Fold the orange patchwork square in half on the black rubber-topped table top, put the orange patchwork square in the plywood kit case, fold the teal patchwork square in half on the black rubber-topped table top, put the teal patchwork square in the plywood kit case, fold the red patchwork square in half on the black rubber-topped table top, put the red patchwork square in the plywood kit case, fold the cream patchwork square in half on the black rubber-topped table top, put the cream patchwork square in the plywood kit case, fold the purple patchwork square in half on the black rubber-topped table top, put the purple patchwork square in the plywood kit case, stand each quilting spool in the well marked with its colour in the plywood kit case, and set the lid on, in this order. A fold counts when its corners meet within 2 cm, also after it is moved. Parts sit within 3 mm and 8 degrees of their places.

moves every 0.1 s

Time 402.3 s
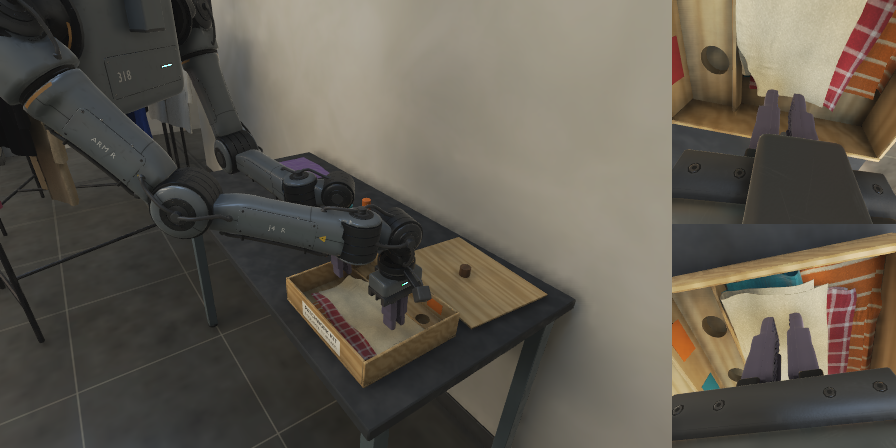C529 R531645409505600503417505445013e441574400 L505645452506600503417506445013e437589506

R498491502 L492491498
R499497501
hold
hold
R499510498 L504510500
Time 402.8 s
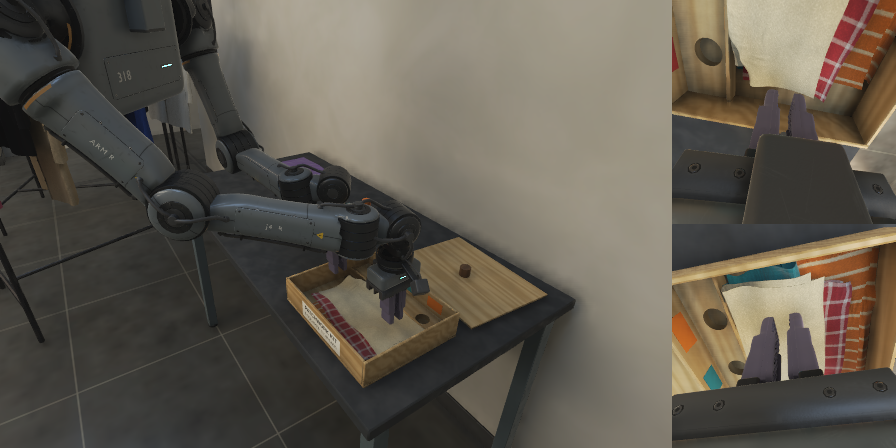C529 R530643410505600503417505445013e440575401 L503643451505600503417505445013e437589507

R498519495 L507520500
R496522493 L507524499
R496521494 L507523500
R498516497 L504517501
R500510499 L501511500e497501499
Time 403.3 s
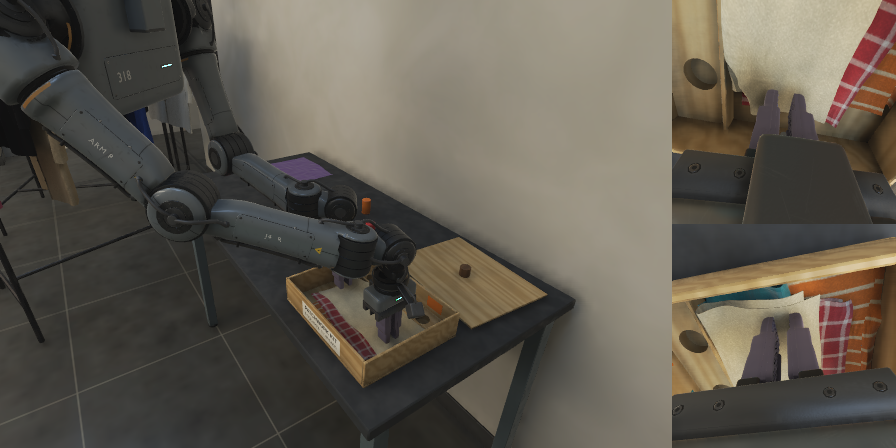C529 R529654407504600503417505445013e440575399 L506654451504600503417505445013e434588500

R500508500 L500508500e497502502
R500507500 L500507501e498501501
R501504500 L501504500
R503501501 L502501500
R504500502 L503499501
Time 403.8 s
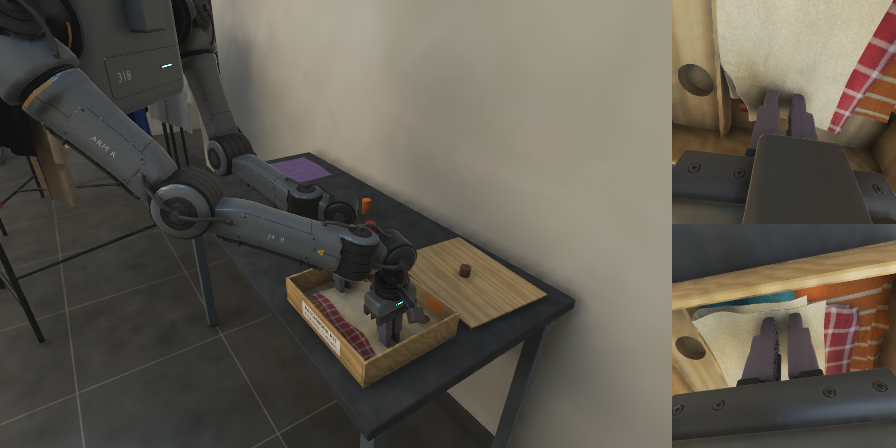C529 R530656407505600503417505445013e442573399 L507657452504600503417505445013e434589500

R503500502 L503500501
R503500501 L503500501
R504500500 L503500501
R504500501 L503499501
L502499501
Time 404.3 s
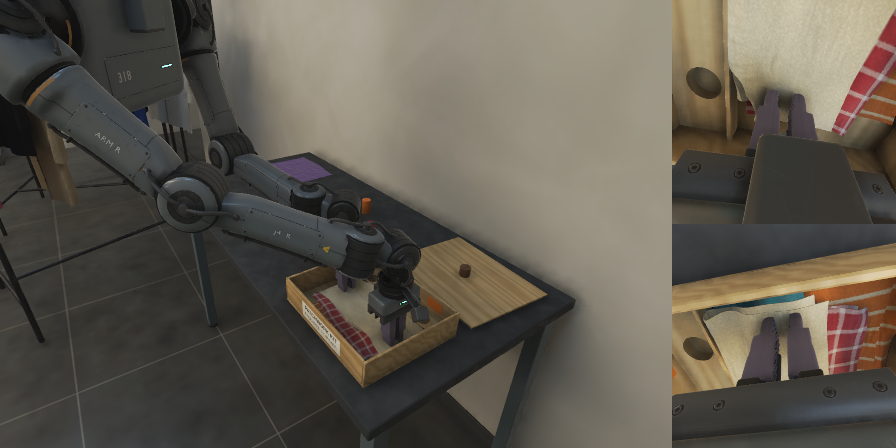C529 R531656408505600503417505445013e445571399 L508657452504600503417505445013e435588500

R501496501 L501495501
R501491500 L500491500
R501488500 L500489500
R499488500 L499488500
R498486501 L495485499
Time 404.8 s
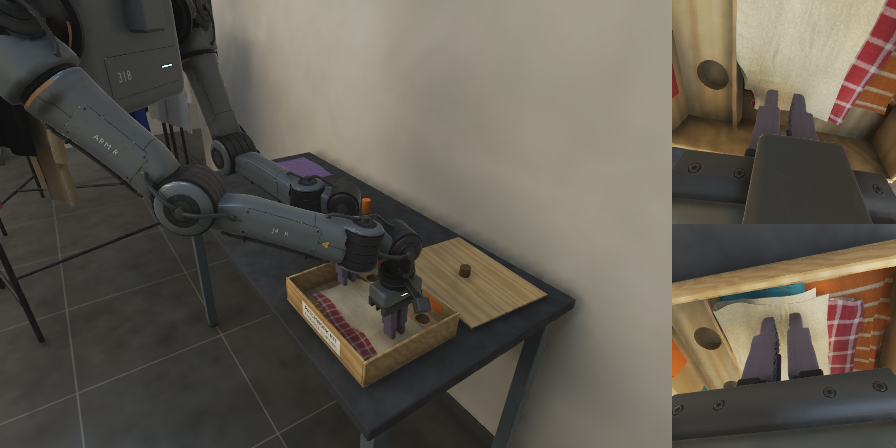C529 R531651408505600503417505445013e443572399 L508651452505600503417505445013e436589502

R497483503 L490482499
R498481504 L488480498
R497483504 L489481498
R499489502 L493489499
hold
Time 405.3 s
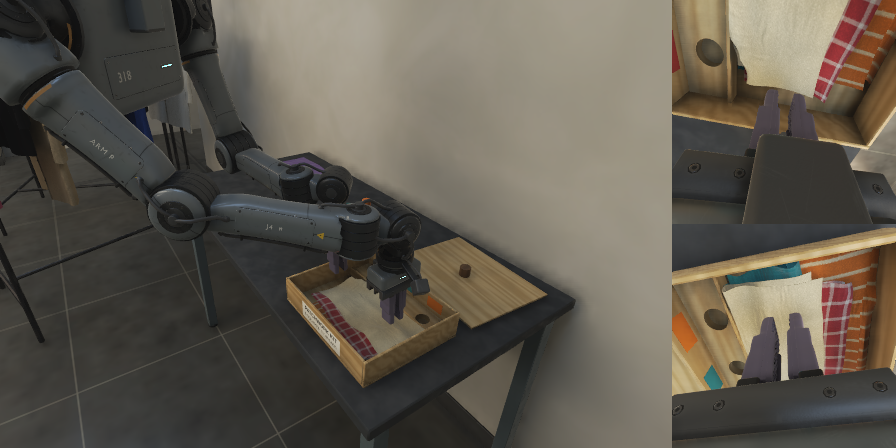C529 R530643410505600503417505445013e440575401 L503643452505600503417505445013e436590508

R500500500 L499500500
hold
R500499500500500500504 L501498500500500500504
R501492500500503501500 L506492501500502501500
R501484499499505502508 L510485501499505502508
R503480499499506502500 L513481501499506502500
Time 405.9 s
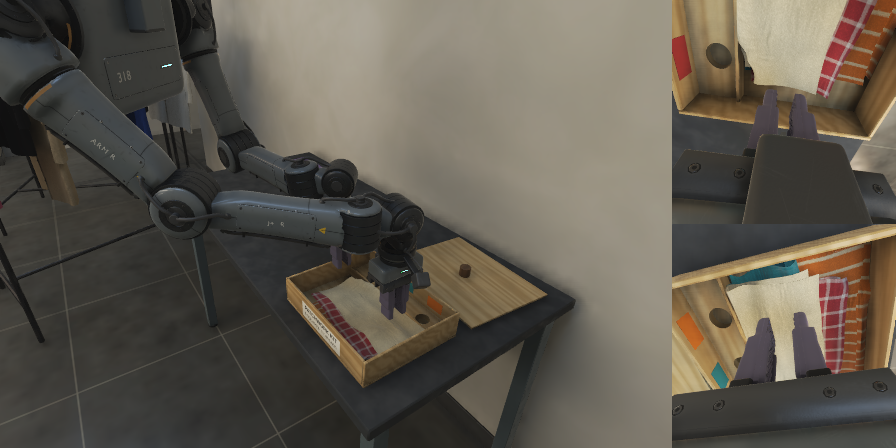C529 R531638409503600502414503449021e440575401 L506638452503600502414503449021e438589508

R502482499499506502504 L512481501499506502510
R501482498499506502500 L512481501499506502500
R501482498499506502500 L512482501499506502500
R503485499499507501500 L514486501499507501500
R504490499499508501505 L517490502499508500505
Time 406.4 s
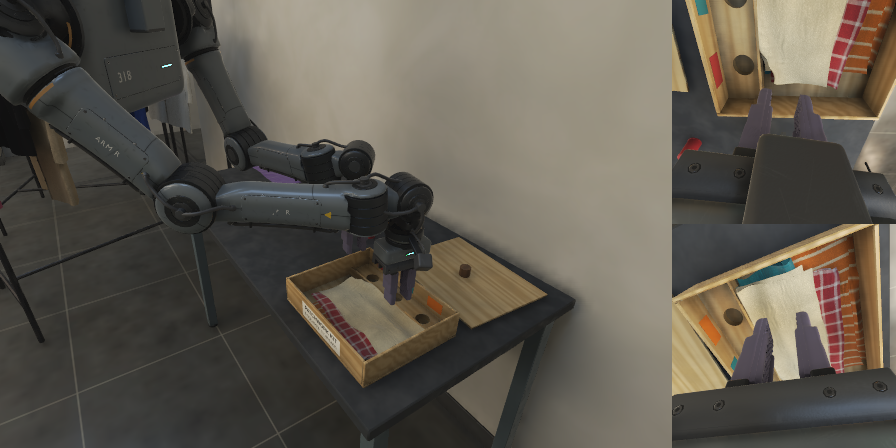C529 R532629409500600500408500460030e442573403 L513629453500600500408500460030e444587506

R504491499500510500500 L520490504500510500500
R504489499500512500504 L523489504500512500503
R505487499500513500500 L526488503500513500500
R506486499500514500503 L528486503500514500504
R506486500500514500500 L530485502500515499500
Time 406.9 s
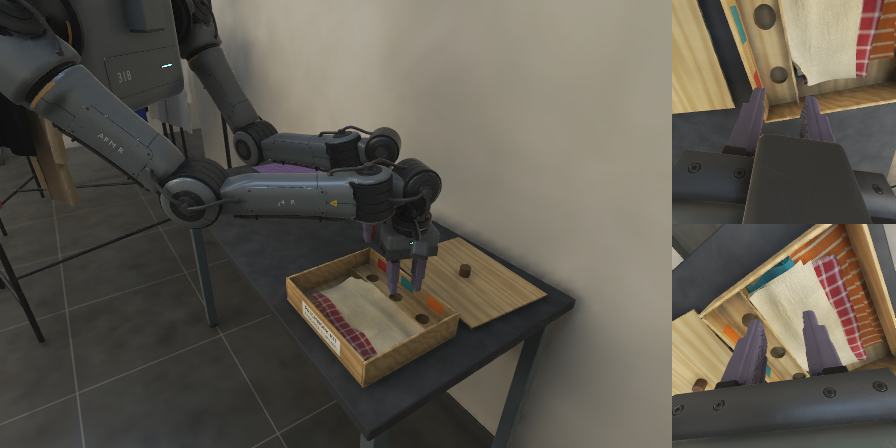C529 R535622408500600500401500484037e444571404 L527622454500600500401500484037e451582502

R505486501500514500504 L530486502500515499504
R505486502500515500500 L529486502500514500500
R506486502500514500503 L528486501500514500500
R506487502500513500500 L527486500500513500500
R505489503500512500500 L524488499500512500505
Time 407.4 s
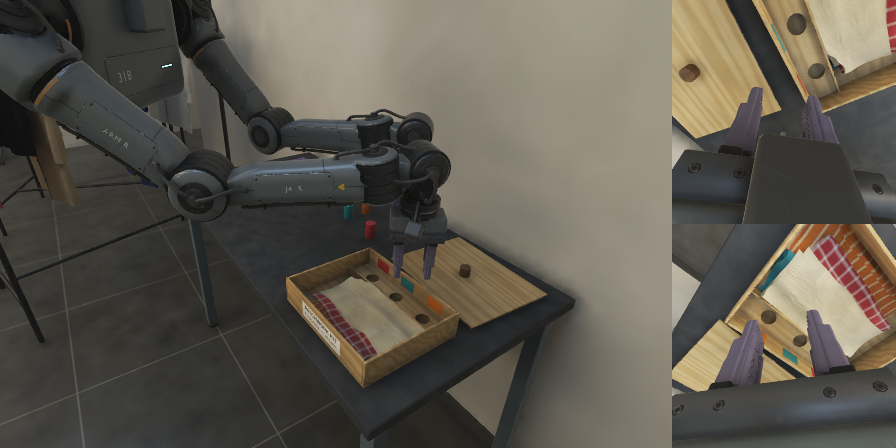C529 R538615409500600500401500510044e447568405 L543615455499600500401499510046e462572497

R504490503500511500500 L520490499500510499500
R503491502500508500500 L516492499500508499500
R501496501500504500500 L509495500500505500500
R500499501500502500503 L503498500
hold
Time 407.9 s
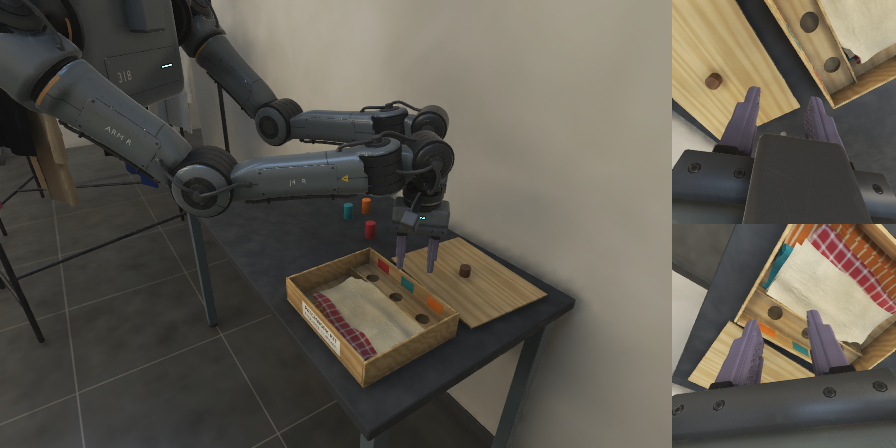C529 R539612410500600500402500521044e448567406 L548612455500600500402500521046e468566494

L500501500
hold
hold
hold
B499501503
B497503511
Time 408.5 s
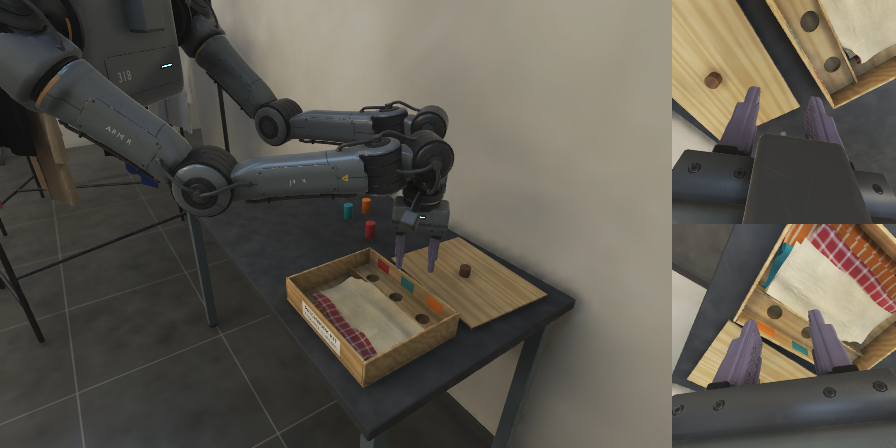C529 R539612411501600500402500520047e449567406 L548612456500600500402500520046e467566495

B495506522
B493509533
B490513543
B487515553
B485517561
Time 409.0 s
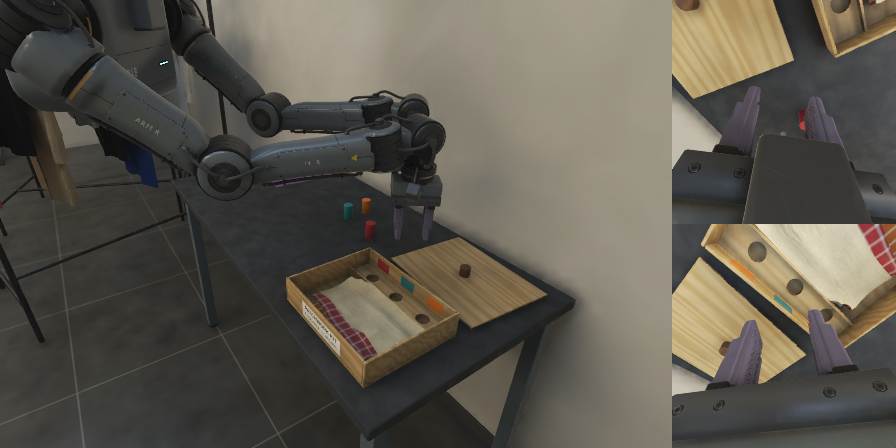C529 R541612443500600500400500504047e453567421 L544612489500600500400500504046e459566512

B484519567
B483520572
B482521575
B481521577
B481521577
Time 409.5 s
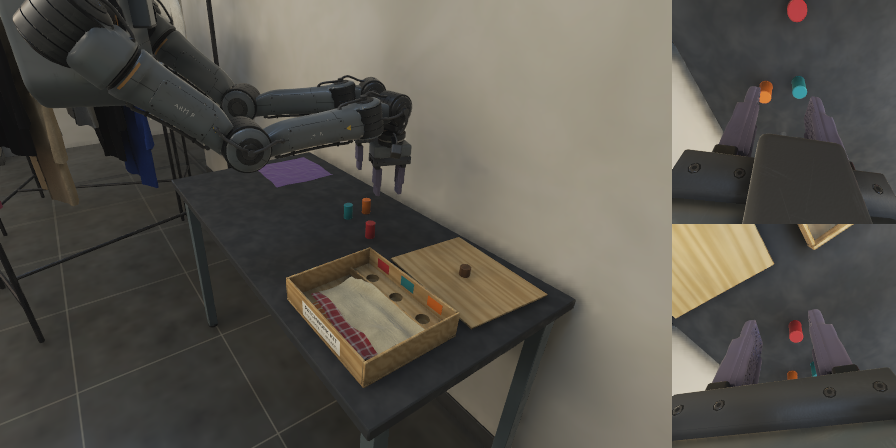C529 R533612500500600500403500476047e454567453 L522612544500600500403500476046e435566542

B482520575
B483519570
B484518565
B486517559
B488514551
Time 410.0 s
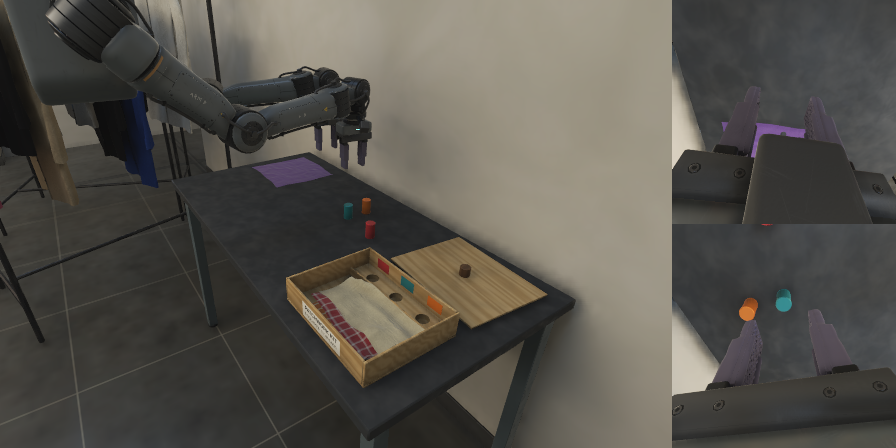C529 R512612546500600500412500452047e447567482 L490612587500600500412500452046e406566563

B491511541
B493508530
B496506519
B498503508
B500505501
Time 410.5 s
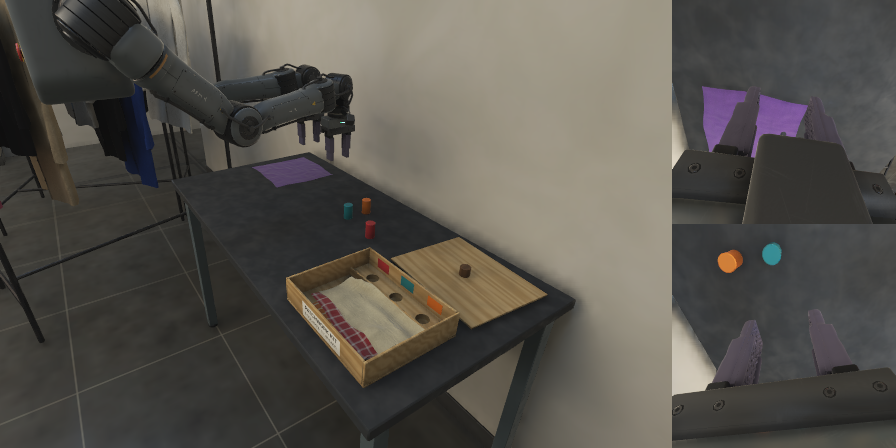C529 R503612560500600500416500445047e443567493 L478612598500600500416500445046e393566569

B502514499
B503525500
B504536500
B505546500
B505553500
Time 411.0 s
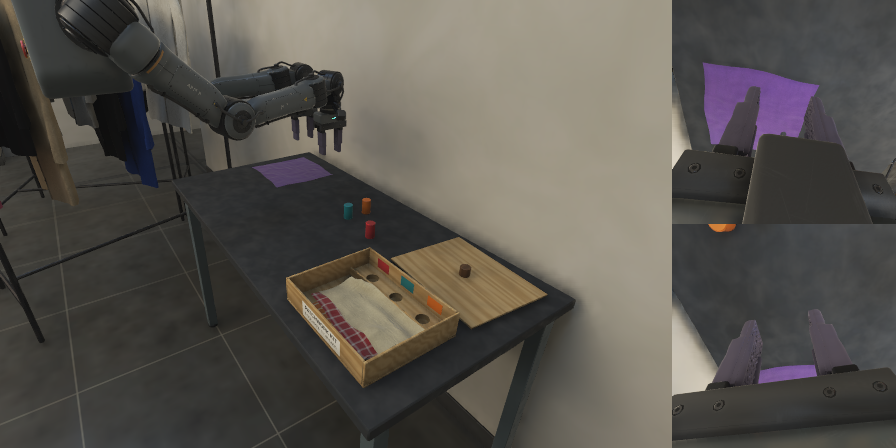C529 R495612576500600500416500445047e436567507 L470612614500600500416500445046e386566583

B506558500
B506562500
B507565500
B507565500
B507563500
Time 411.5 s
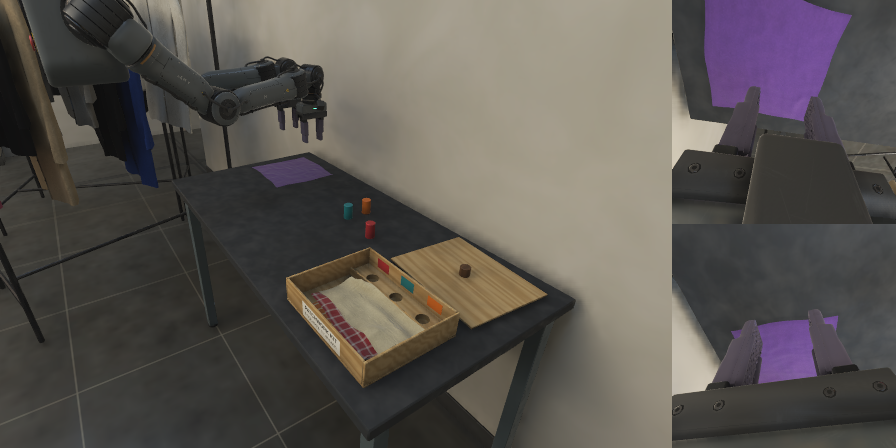C529 R478612608500600501416500445047e420567537 L454612646500600500416500445046e371566614

B506559500
B505554500
B505547500
B504539500
B503529499
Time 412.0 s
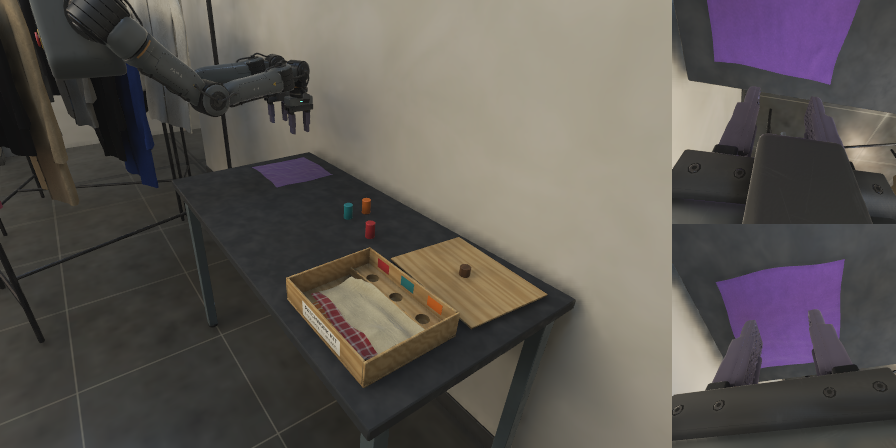C529 R466612632500600501416501445047e407567563 L442612670500600500416500445046e357566639

B502518499
B501507500
hold
hold
hold
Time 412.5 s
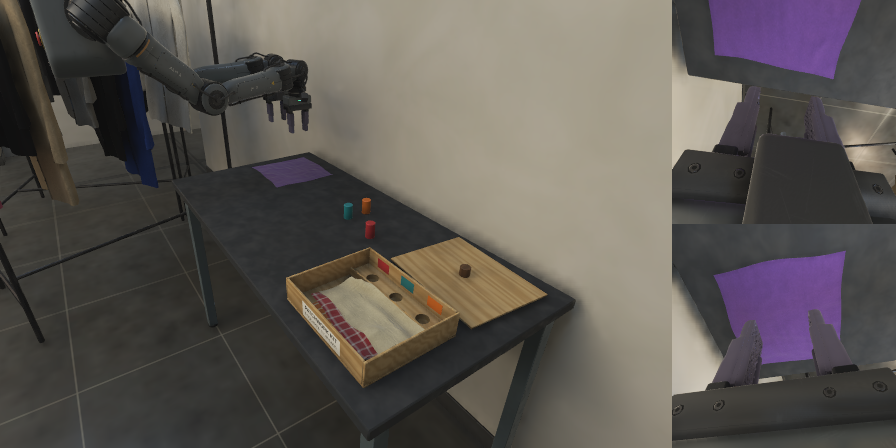C529 R465612633500600500416500446047e405567567 L441612672500600500416500445046e355566643

hold
hold
hold
hold
R500503500e500503500 L500503500e500503500
R500509500e500509500 L500509500e500509500
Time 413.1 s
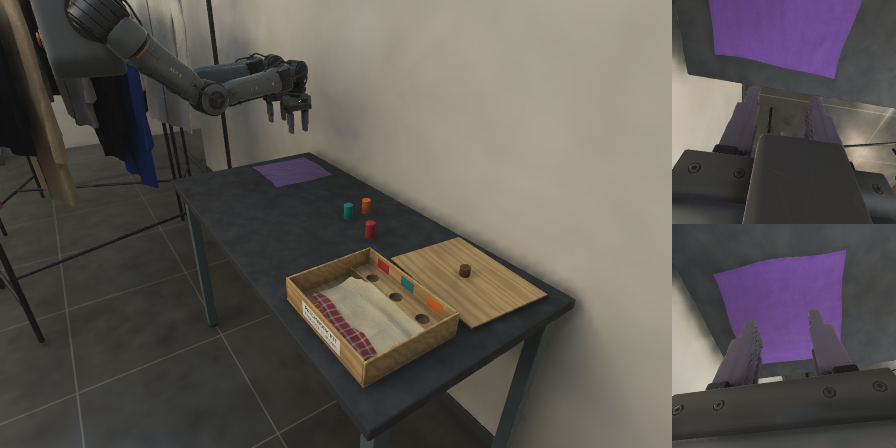C529 R465613634500600500416501446047e405567567 L441613672500600500416500445046e355567643

R500517500e500516500 L500517500e500516500
R500522500e500520500 L500523500e500520500
R500525500e500521499 L500525500e500521499
R500524500e500521499 L500523499e500521499
R500521499e500521500 L500521499e500521500
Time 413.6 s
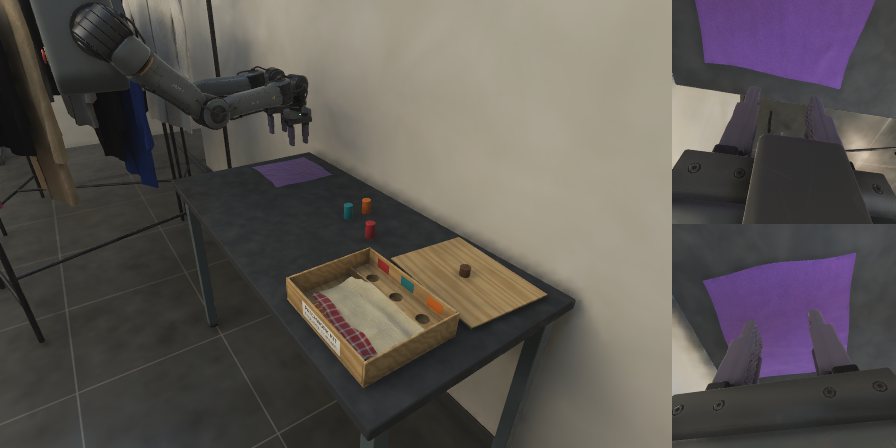C529 R465626634500600500416500445047e405578567 L441626672500600500416500445046e355577643

R500519500e500521500 L500519500e500521500
R500521500e500521500 L500520501e500521500
R500520500e500521500 L500520501e500521500
R500520500e500521500 L500520500e500521500
R500521500e500521500 L500521500e500521500
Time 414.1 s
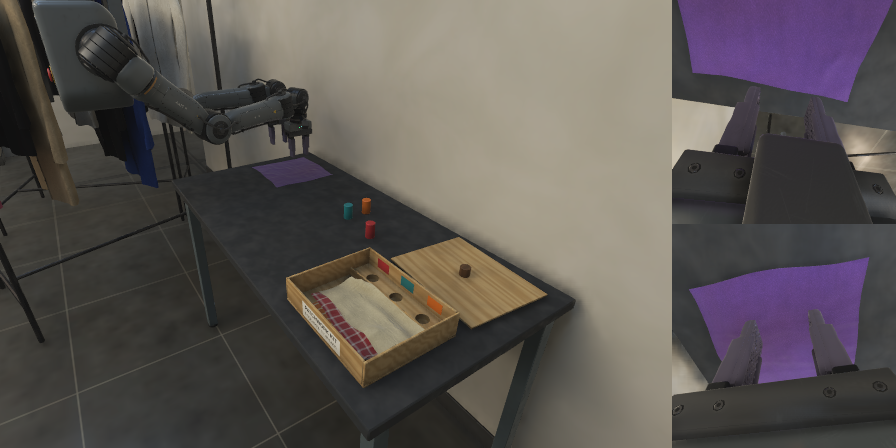C529 R465637634500600500416500446047e405589567 L441637672500600500416500445046e355589643

R500521500e500521500 L500521500e500521500
R500519500e500521500 L500519500e500521500
R500514500e500520501 L500514500e500520501
R500507500e500512501 L500507500e500512500
hold
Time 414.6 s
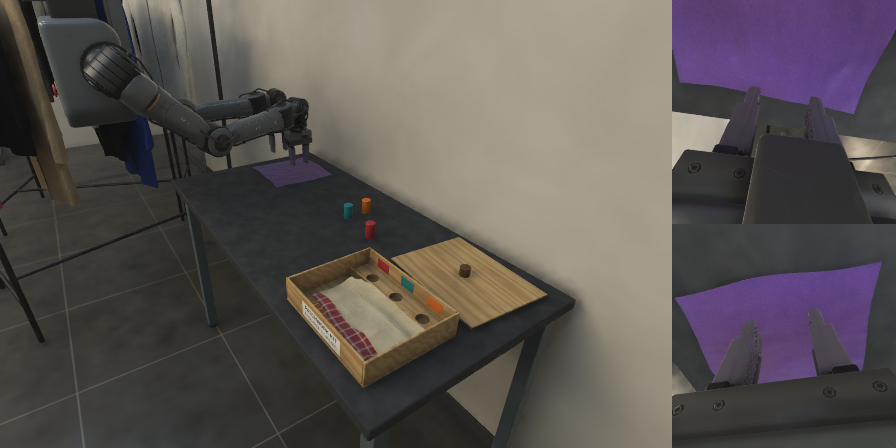C529 R465645634500600500416500445047e405600567 L440645672500600500416500445046e355599643

hold
hold
hold
R501507499 L499507501
R503513499 L500513504
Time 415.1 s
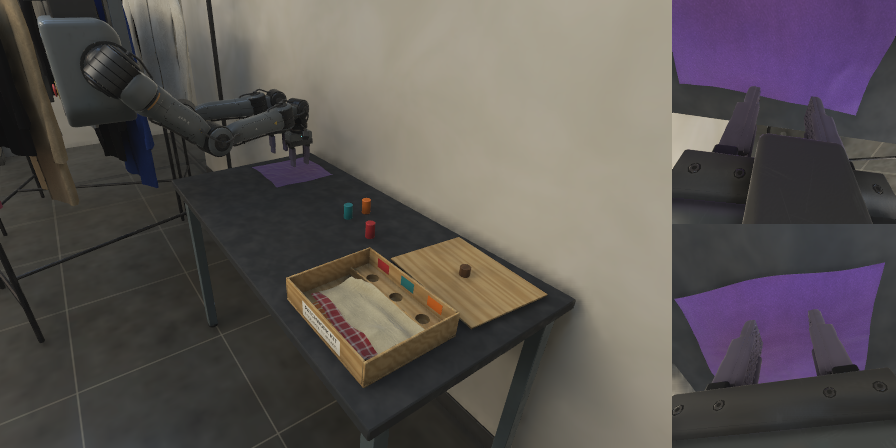C529 R466647634500600500416500446047e405599567 L440646672500600500416500445046e355599643

R504517498 L499517505
R504519498 L500519506
R504520498500499500500 L499521506
R504519498 L499519505
R504517499 L500517505500499500500
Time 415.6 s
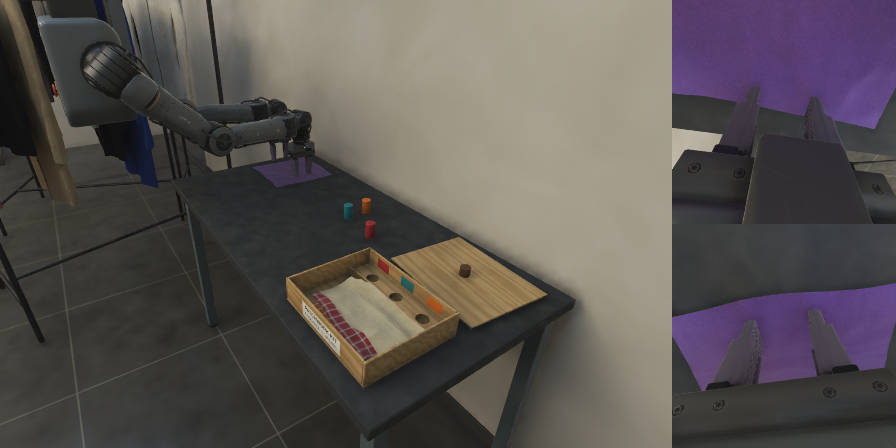C529 R468657632500600500417500445047e406599566 L440657675500600500416500445046e355598644

R504514499500500500500 L500514504
R502510499 L500510502
R500507499 L500507501
R499506500 L500506500
R500505500 L500505500
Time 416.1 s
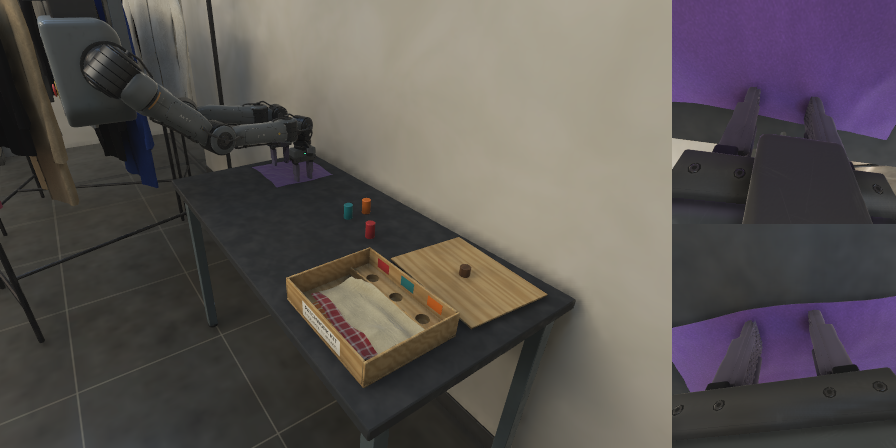C529 R468661632500600500417500445047e407598566 L440661676500600500417500445046e356597644

R500504500500500500497
R500504500500500500496
R500504500500500500509
hold
hold
hold
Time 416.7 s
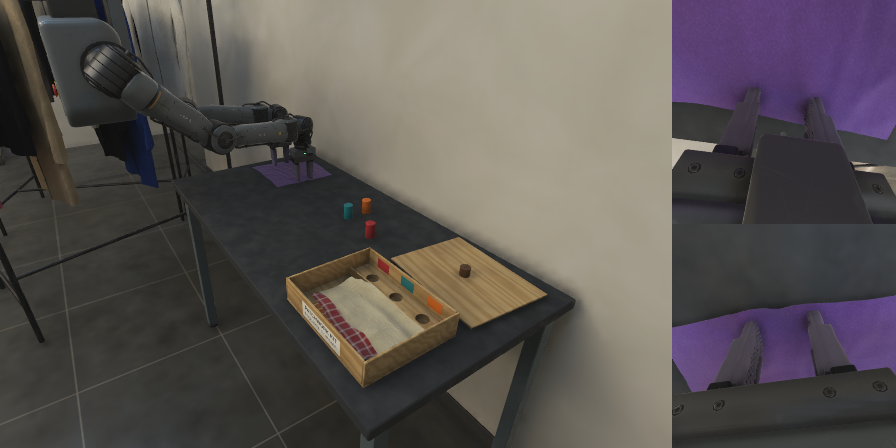C529 R469661632500600500417500445045e407598566 L440661676500600500417500445046e356597644

hold
hold
R499504499500500500490 L499503500500500500490
hold
hold
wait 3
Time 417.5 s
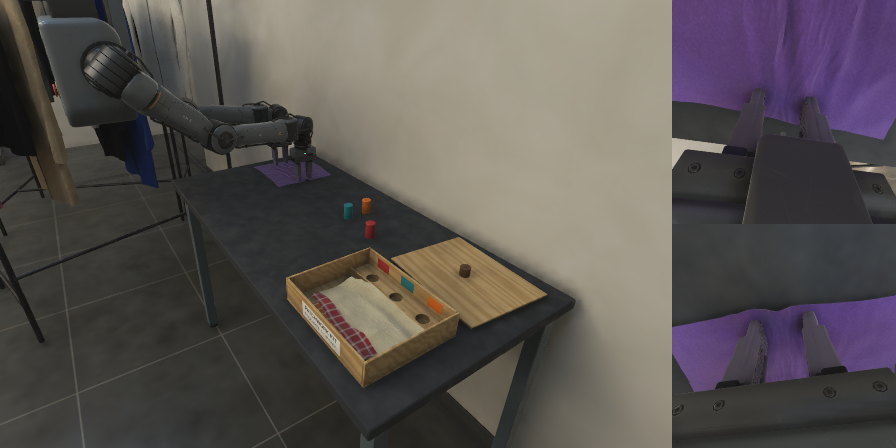C529 R469661632500600500417500445036e408598566 L440661677500600500417500445037e356597644

R499504499500500500490 L499503499500500500490
hold
hold
hold
R498504499500500500490 L498503499500500500490
hold
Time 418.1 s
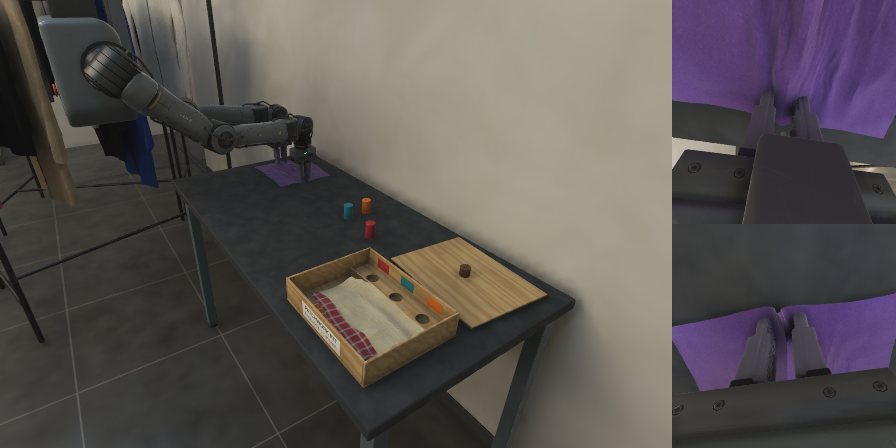C529 R469661633500600500417500445018e407598566 L441661677501600500417501445018e356598644

hold
hold
R498504499500500501491 L497503499500500501491
hold
hold
hold
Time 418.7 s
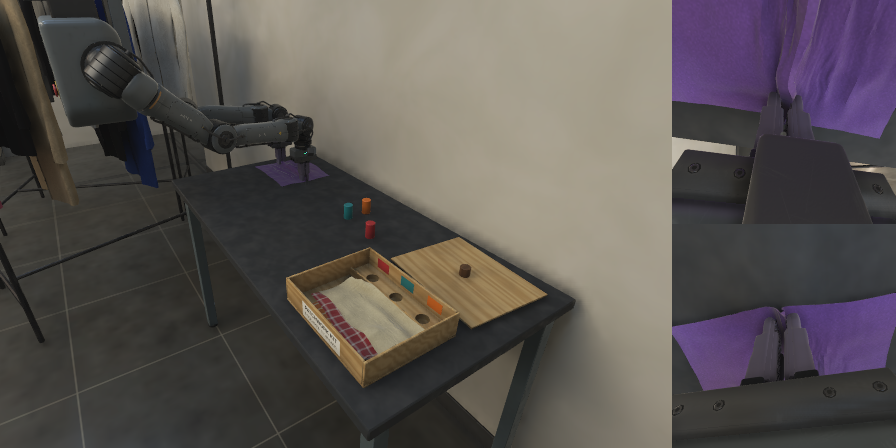C529 R469661633500600500417500445009e408597566 L441661677500600501417501444008e356598644

R498503498500500500495 L497503499499501501495
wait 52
R498502499 L498502499
hold
hold
R498500499 L498500499
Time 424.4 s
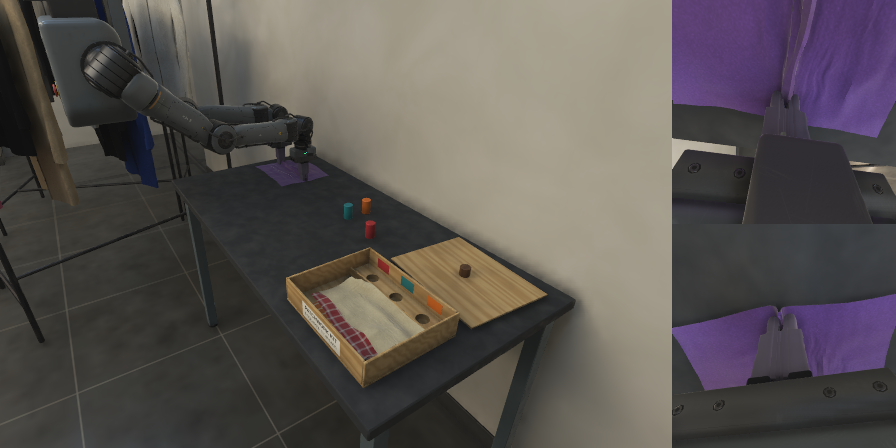C529 R469661633500600500417500445002e407598566 L441661677500600500416500445002e356597644

R498496499e499494500 L498495499e499495499
R499488499e499486500 L498488500e499487499
R501480500e500481500 L500480500e500481499
R501475500e500480499 L501476500e499481500
R500476500e500480499 L501476500e499480500
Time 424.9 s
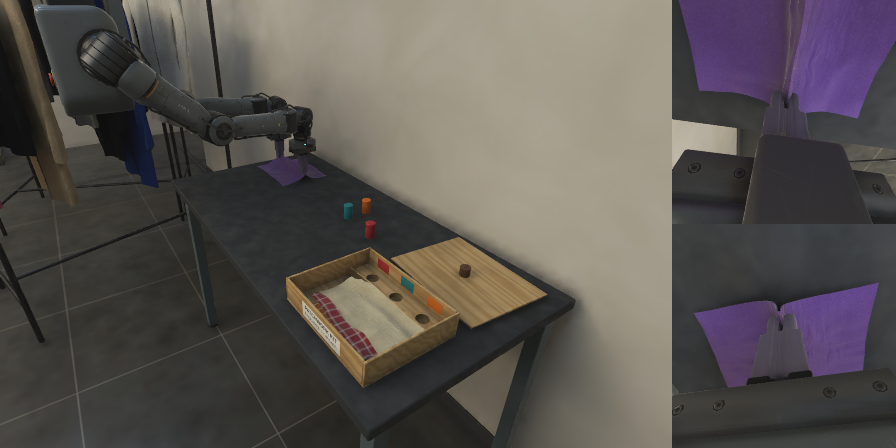C529 R469651632500600500417500445002e407591566 L440652676500600500416500445002e356590644

R499479500e500480500 L500478501e500480500
R500481500e500480500 L500481500e500481500
R501481500e500481500 L500482500e499481500
R500481500e499481500 L499481500e499481499
R499481500e499480500 L499481500e500481499
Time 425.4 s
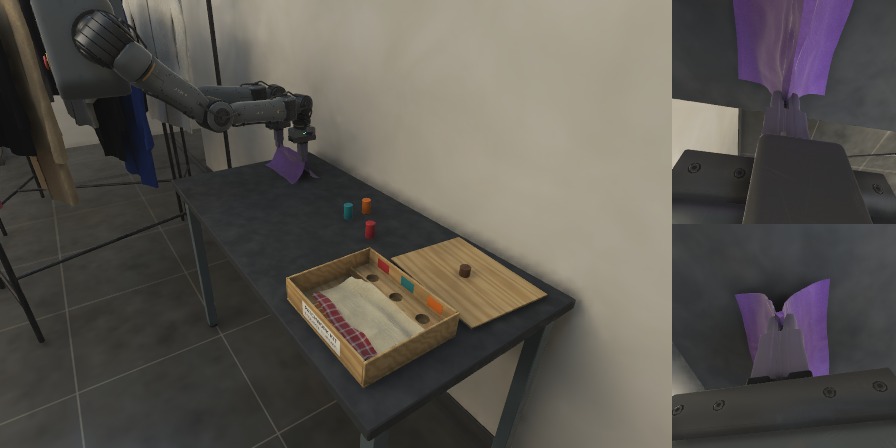C529 R469640632500600500417500445002e407580566 L440640676500600500416500445002e356580644

R500481500e500480500 L500481500e500480500
R500482500e500480500 L500482500e500480500
R500481500e500480500 L500481501e500480500
R500481500e500480499 L500480500e500480500
R500483500e500480500 L500482500e500480500
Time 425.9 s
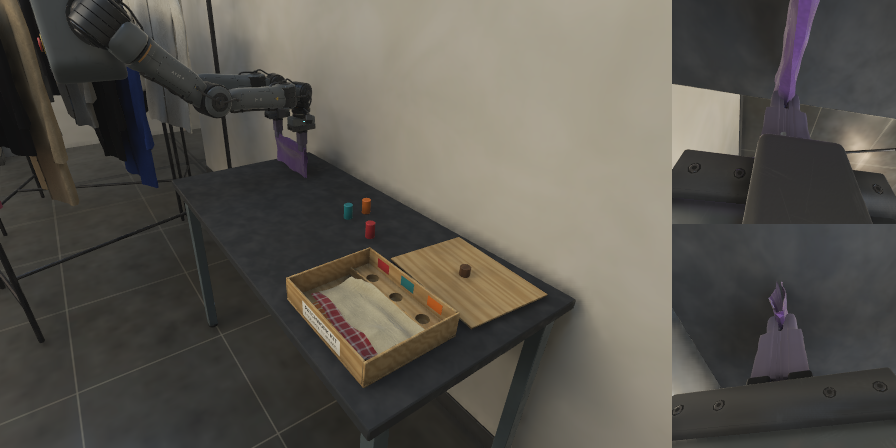C529 R468630632500600500417500445002e407569566 L440630676500600500416500445002e356568644

R500488500e501481500 L500488500e500481500
R500495500 Le500490500
hold
hold
hold
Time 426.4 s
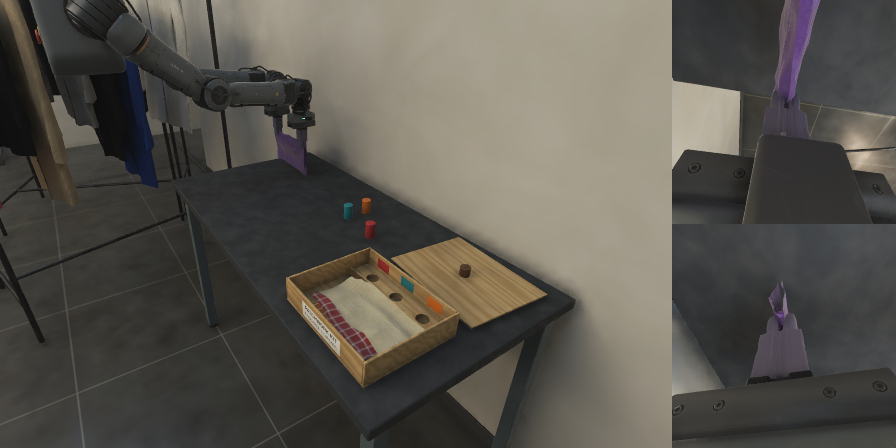C529 R468628632500600500417500445002e407564566 L440628676500600500416500445002e356564644

hold
hold
hold
hold
hold
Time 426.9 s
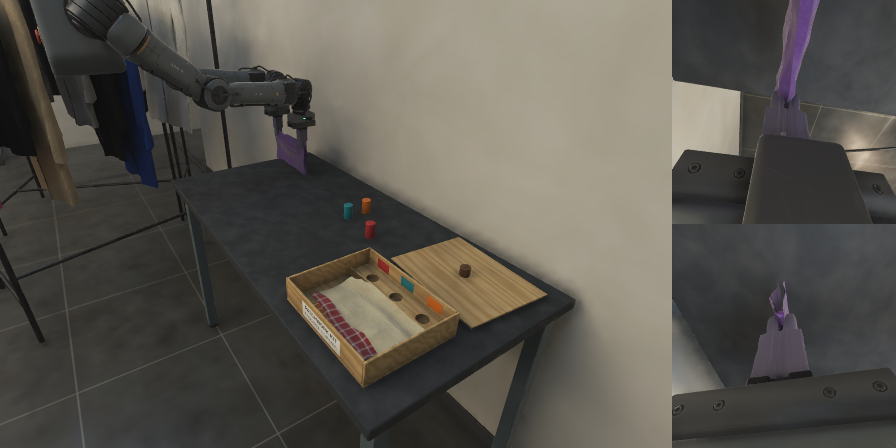C529 R469628632500600500417500445002e407564566 L440628676500600500416500445002e356564644

hold
R494500495 L494500496
R487500491 L487500491
R481501487 L481501487
R479500486 L479501486
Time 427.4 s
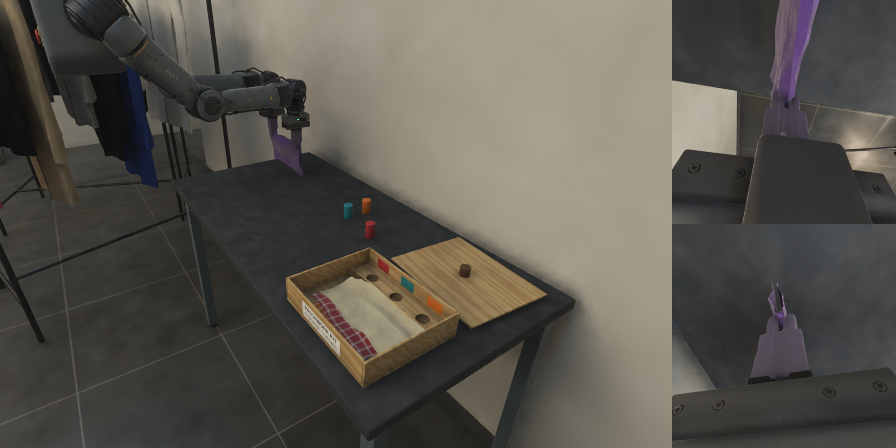C529 R462628628500600500417500445002e403571562 L434628672500600500416500445002e350570642

R478500485 L477500485
R476500484 L475500483500500500500
R474500483 L475500483
R475500483 L475500483
R477500484 L477500485
